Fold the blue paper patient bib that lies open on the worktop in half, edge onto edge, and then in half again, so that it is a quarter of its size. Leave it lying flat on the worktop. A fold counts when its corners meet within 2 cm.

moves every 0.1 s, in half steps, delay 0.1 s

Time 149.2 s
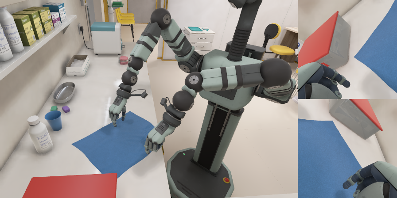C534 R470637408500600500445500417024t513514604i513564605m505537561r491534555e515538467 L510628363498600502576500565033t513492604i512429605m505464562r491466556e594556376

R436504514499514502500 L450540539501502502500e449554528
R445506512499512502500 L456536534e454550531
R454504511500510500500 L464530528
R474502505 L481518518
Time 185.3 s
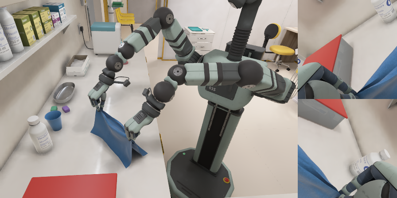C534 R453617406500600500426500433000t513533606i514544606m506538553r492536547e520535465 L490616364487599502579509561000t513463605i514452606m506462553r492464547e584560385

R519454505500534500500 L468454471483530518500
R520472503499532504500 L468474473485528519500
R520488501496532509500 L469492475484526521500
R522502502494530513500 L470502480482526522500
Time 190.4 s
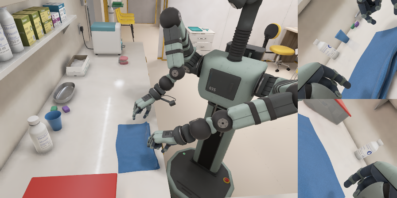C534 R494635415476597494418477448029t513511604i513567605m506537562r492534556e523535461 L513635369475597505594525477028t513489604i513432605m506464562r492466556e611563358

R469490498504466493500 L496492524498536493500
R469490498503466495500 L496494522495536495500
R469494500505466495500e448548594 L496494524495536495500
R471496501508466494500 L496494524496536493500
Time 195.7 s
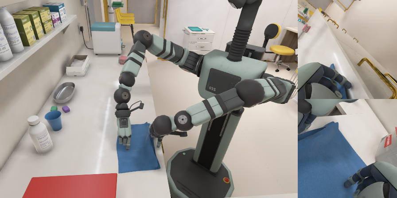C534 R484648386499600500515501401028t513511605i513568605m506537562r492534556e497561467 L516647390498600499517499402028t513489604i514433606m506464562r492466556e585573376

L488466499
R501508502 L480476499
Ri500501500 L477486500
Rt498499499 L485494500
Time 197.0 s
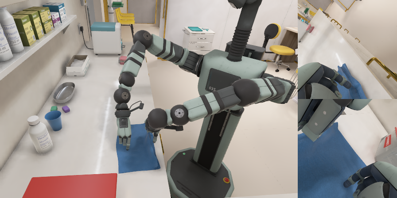C534 R483648386499600500515500401029t512511605i513568606m506537562r492534556e497561467 L511640389498600499517499402028t513489604i513432606m506464562r492466556e583574378

R503508505t501500500
hold
Ri500500499 L498506501
Rt501500500 L489520501500502500500
L487528501
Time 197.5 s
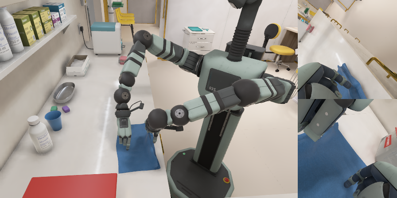C534 R484648386499600500515500401029t512511605i512568606m506537562r492534556e497561467 L511640389498600499517499402028t513489604i513432606m506464562r492466556e582575378

Rt502500500 L494528500
L500524500
L504520501
L504512501
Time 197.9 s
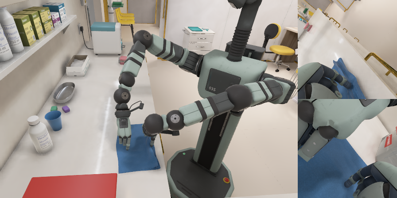C534 R483648386499600501515501401029t512511604i512568605m506537562r492534556e497561467 L508646389499600499516499401028t513489604i513432606m506464562r492466556e580581380

L504506501
Ri501499501
hold
hold
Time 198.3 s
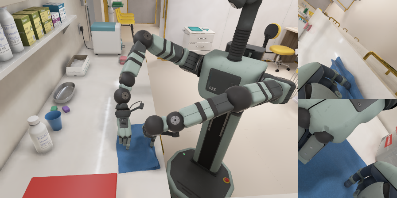C534 R483648386499600501515501401029t513511604i513568605m506537562r492534556e497561467 L508647389498600499516500401028t513489604i513433605m506464562r492466556e580582380

R504506501t500503500i500496500 L504506501t500497500i500504500
R504506501502498499500t500505500i500495500 L503506503498498499500t500495500i500505500
R502506499502496501500 L503506503498496499500
R502506499502494501500t500504500i500495500 L503508503498494499500t500495500i500505500
Rt500504500i500495500 Li500505500
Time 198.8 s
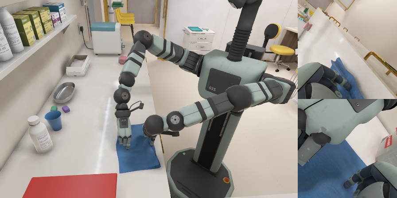C534 R484648386499600500517501401025t513514604i512566605m506537562r492534556e497561467 L508647390498600499517499402024t513486604i513435605m506464562r492466556e580581380

R502506499502496499500i500495500 L503508503498496499500t500496500i500505500
R502508499502496501500t500504500i501494500 L501508502498494499500i500505500
R502508499502496501500t500504500i501494500 Lt500496500i500505500
R502508501502496501500t500504500i501494500 L502508501499496498500t500496500i500505500
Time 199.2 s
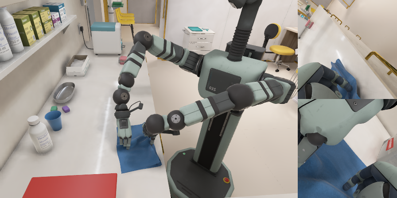C534 R484648385499600500520501402020t513517604i512561605m506537562r492534556e497562466 L508647391498600499521499402018t513482604i513439605m506464562r492466556e580580379

R502508501502496499500t500504500i500494500 L502508501499494498500i500505500
R502508501502496499500t500504500i500494500 L503508503t500496500i500505500
R502508501502496501500t500505500i501494500 L504508501500496500500t500496500i500505500
R502508501502496501500t500505500i501493500 L504508501500496500500t500496500i501506500
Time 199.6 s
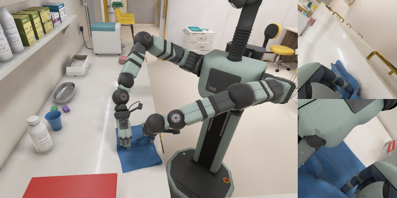C534 R484648384499600500523501403013t513521605i512556606m506537562r492534556e497562465 L508647391498600499523499403012t513478604i513443605m506464562r492466556e580579379

R502508501502496501500t500505500i501493500 L502508501498494499500t500496500i501506500
R502508501502496499500t500505500i501493500 L501508502t500496500i501506500
R504508501502496499500t500505500i501493500 L503508503499496498500t500496500i501506500
R504508501502496501500t499505500i501492499 L503508503501496498500t500496500i501506500
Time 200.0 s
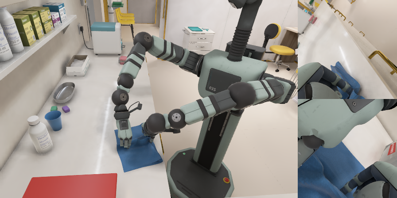C534 R484648384499600500525500403005t513526605i513550606m506537562r492534556e497563464 L508647392498600499526499404005t513474604i513448606m506464562r492466556e581578379

R504508501504496501500t499505500i501492498 L504508501500496500500t500496500i501506500
R502506501t499506500i501492498 L504506499t500495500i501507499
R502502501t500506500 L505504497499498498500t500495500i501507499
R502498501500500500500t500508498i501494498 L504498499t500495500i501507498
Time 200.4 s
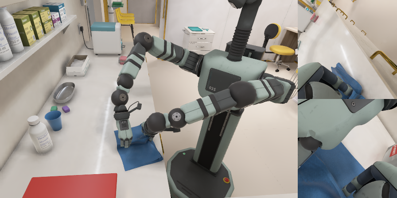C534 R484648384499600501528501404000t513530605i514542605m506537562r492534556e497563463 L508647393497600499528500404000t513470605i514454606m506464562r492466556e581577379

R502492501t502520492i503483492m500500498r500500498 L504492499t500494499i500502499
R501482502t504530486i506473485m500500497 L504482501t500495499i500503499
R503474503t504532484i506471482r500500497 L504474501t501486495i502513495m500500499r500500499
R503468503m500500497 L505468503t503476490i505523489m500500497r500500497
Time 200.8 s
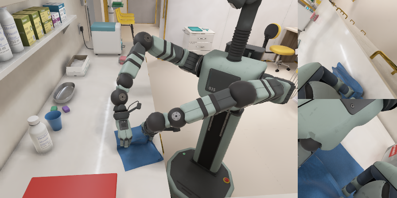C534 R484646383499600501528501404000t513530605i514542605m506537560r492534554e498561464 L508646392499600499529499404000t512469605i514456606m506464562r492466556e582576379

R504470501r500500498 L506470502t504469484i506529483
R504480501m500500497r500500498 L504480499m500500497
Rr500500498 Lm500500497r500500498
Rm500500497r500500498 L502498501r500500498
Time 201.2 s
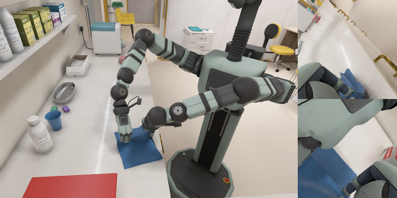C534 R484641384499600501528501404000t513530605i514542605m506537557r492534552e499559465 L508640392499600499529499404000t513468605i514457605m506464559r492466553e582573379

Rr500500498 Lm500500497r500500498
Rm500500498r500501498 Lr500500498
Rm500501498r500501498 Lm500500497r500500498
L506498502r500500498
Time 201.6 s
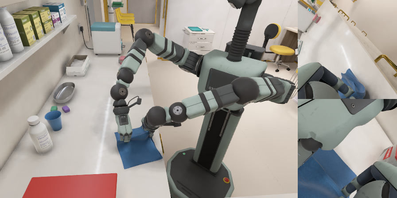C534 R484641384499600501528501404000t513530605i514542605m506537554r492534549e499559465 L508640392499600499529499404000t513468605i514457606m506464555r492466550e582573379

Rr500501499 Lm500499498r500500498
Lr500499498
Rr500501499
hold
Lr500499499
R496486507 L498486506499500502500
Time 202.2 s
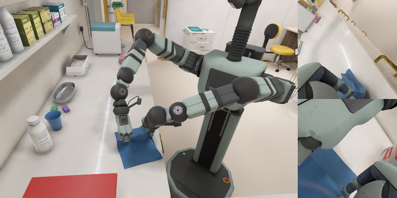C534 R484641384499600501528501404000t513530605i514542605m506538553r492536547e499559465 L508640392499600499529499404000t513468605i514457606m506463553r492465548e583573379

R485462517 L490462516500498506500
R475436524498500499500 L481436524504498509500
R474418526 L480420528505498512500
R477416523 L481418524505498512500
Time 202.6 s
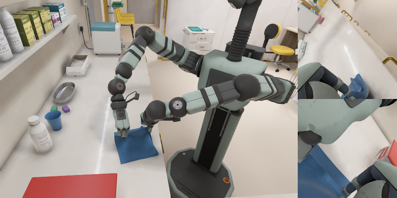C534 R481634386500600501528501404000t513530605i514542605m506538553r492536547e499556469 L505633395495600500530501405000t513468605i514457606m506463553r492464547e583570380

R483418518 L485420517506500510500
R493450502 L496450501505500505500
R506498479 L508496479502500499500
R517530459 L515528460497500495500
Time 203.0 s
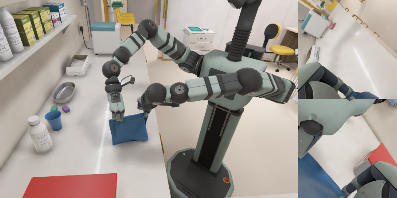C534 R477619390500600500528500404000t513530605i514542605m506538553r492536547e502550473 L501618399489599503530506405000t513468605i514457606m506463553r492464547e584566381

R522532448 L520534449493502494500
R525524445 L525524446493500496500
R527518443 L529518446493500496500
R529522446503500503500 L527522445498500499500
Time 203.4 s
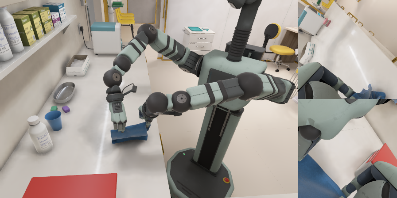C534 R480625380500600501528501404000t513530605i514542605m506538553r492536547e502554464 L504624389493600500530502405000t513468605i514457606m506463553r492464547e584569379

R526532447511500505500 L524534448509500506500
R522544450519500507500 L524544450518500511500
R521552454527500509500 L522552454525498515500
R521554458523500508500 L522554456521498516500
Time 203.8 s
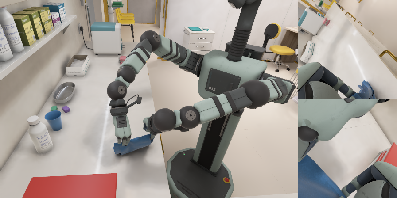C534 R484632369497600508528509404000t513530605i514542605m506538553r492536547e506558450 L509631378490599505530508405000t513468605i514457606m506463553r492464547e588574372

R521550458514500504500 L521552458511496513500
R518544463 L520544464504496509500
R517538467 L516538469500496506500
R512526476 L512526478
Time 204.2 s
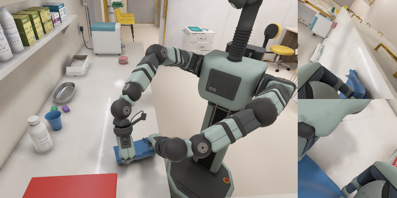C534 R488643360494598520527521406000t513530605i514542605m506538553r492536547e512568436 L512642369480597515531520407000t513468605i514457606m506463553r492464547e592583364

R507512489 L509512490499498502500
hold
R503498505
hold
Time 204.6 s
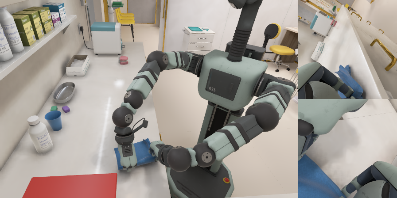C534 R489646356494598520527520406000t513530605i514542605m506538553r492536547e513572433 L514646366478597514532521407000t513468605i514457606m506463553r492464547e594586362

hold
hold
R501500504 L501498502
L501498504
R501498504
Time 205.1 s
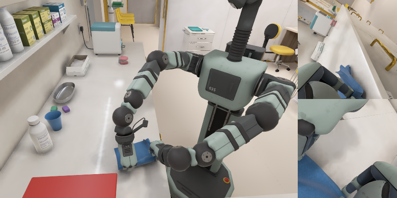C534 R489646357494598519527520406000t513531605i514542605m506538553r492536547e513572433 L513646366478597514532521407000t513468605i514457606m506463553r492464547e593586362

hold
R501498502502500501500
Ri506472483 Lt504471485i506529483
R503498503t502520491i503483491m500499502r500499502 L504496501t502482491i503518491m500500502r500501502
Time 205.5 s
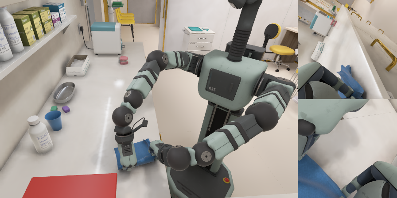C534 R489646357494598520527521406000t513531605i514542605m506538553r492536547e513572433 L513646366478597514532521407000t513468605i514457606m506463553r492464547e593586363

R503496503t501498498i500507500m500498506r500498505 Lt501504499i500494500m500500505r500502505
R501492502t500482499i498522500m500500507r500499506 L503494503t500520500i499478500r500501506
R503490503t500478500i498527500m500501506r500500506 L503492503t500523500i498474500m499500505r500500506
R502478507i498522500m500500502r500500504 L504482501m499500505r500500504
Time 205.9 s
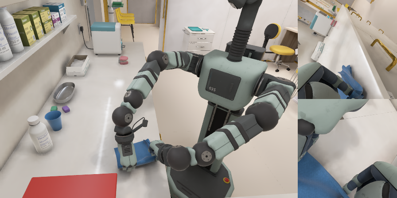C534 R489646357494598520527521406002t513528604i514548605m506536558r492534551e514572433 L513645366478597514532521407003t513472604i514451606m506463557r492466551e593586363

R501462513498500499500t500492500i500509500m500499503r500499503 L506472502498500499500t500508499i499492499
R500446525494500498500i500502500 L510460503496500499500t500502500r500501501
R499440541492500498500 L515452504495500497500
R497442559490500497500 L522448504493498496500
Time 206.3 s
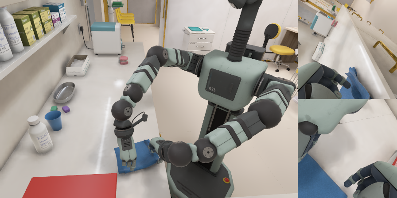C534 R489639359494598519527520406030t513510605i513569605m506536562r492534556e513566436 L514640366479597513532519407030t513490604i512432605m505463562r492466555e594581362

R494446571490500497500 L528446503491498494500
R493448581489500495500 L535444501489498493500
R493450583487500494500 L537444500488498491500
R493448581488500497500 L537444500488498491500
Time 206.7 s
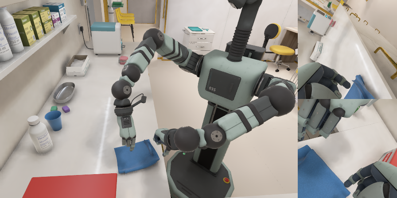C534 R488628372496599511528512405030t513510605i513569605m506536562r492534556e508553453 L519629366483598507534512407030t513490605i512432605m505463562r492466555e599569363

R494448577490500497500 L537444501488500491500
R496454569490500497500 L535450499489500493500
R497464557493500496500 L531460500491500496500
R500478533 L518476501
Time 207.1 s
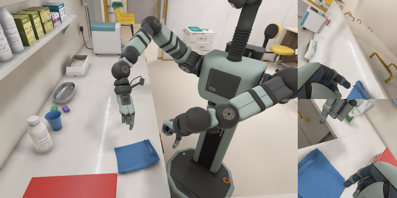C534 R486618388499600503528503404030t513510605i513569605m506536562r492534556e506546473 L526618365488599498535502406030t513490605i512432605m505463562r492466555e604556366

R501490511500500500500
hold
hold
L504498501
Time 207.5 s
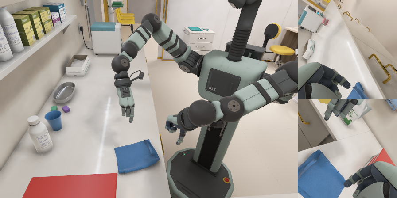C534 R486615392500600501528501404030t513510605i513569605m506536562r492534556e506545478 L528615365489599496535500406030t513490605i512432605m505463562r492466555e606553367

R503498503
hold
R504498501 L506498502
hold
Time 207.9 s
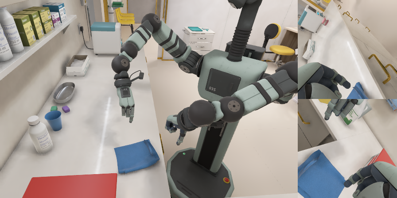C534 R486615392500600501528501404030t513510605i513569605m506536562r492534556e506545478 L528615365489599496535500406030t513490605i512432605m505463562r492466555e606553367

hold
R504498501
hold
hold
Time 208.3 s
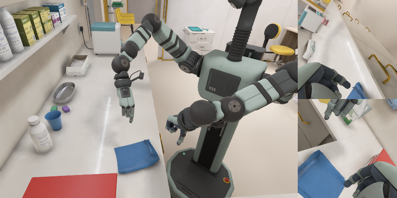C534 R486615392500600501528501404030t513510605i513569605m506536562r492534556e506544478 L529615365489599496535500406030t513490605i512432605m505463562r492466555e606553367

hold
hold
hold
hold
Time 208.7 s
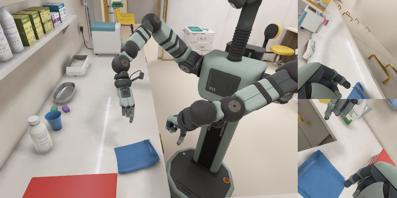C534 R486615392500600501528501404030t513510605i513569605m506536562r492534556e506544478 L529615365489599496535500406030t513490605i512432605m505463562r492466555e606553367

hold
hold
hold
hold
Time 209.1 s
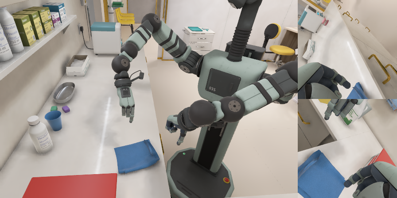C534 R486615392500600501528501404030t513510605i513569605m506536562r492534556e506544478 L529615365489599496535500406030t513490605i512432605m505463562r492466555e606553367

done
